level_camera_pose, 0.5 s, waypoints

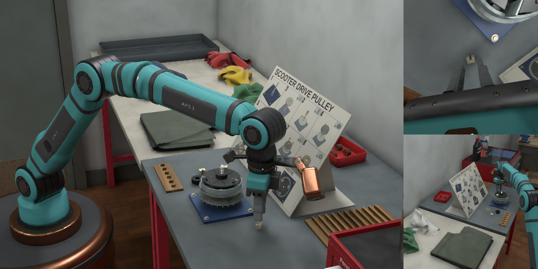R 135 739 1150, 0 100 0, 30 0 96, 26. Base. Camera 786, 0 42 91, 100 1 0
R534685537500600500530500596026 B500500500

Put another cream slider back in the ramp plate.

R534692538500600500530500595026
